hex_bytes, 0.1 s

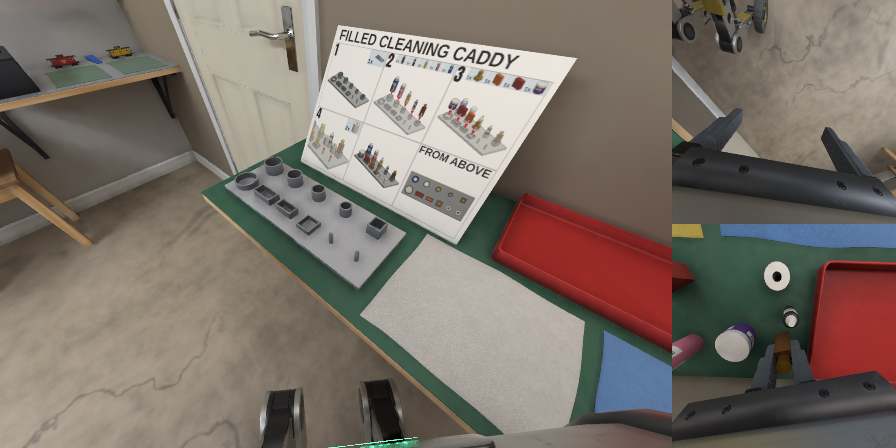R 590 294 91, 0 100 0, -90 0 43, 19. L -437 208 117, 0 100 0, -100 0 -9, 110. Base. Head -5 48. Camera 344, 0 74 67, 100 0 0

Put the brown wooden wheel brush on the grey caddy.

800800787800800800DDF800800800800800800000800800800800800
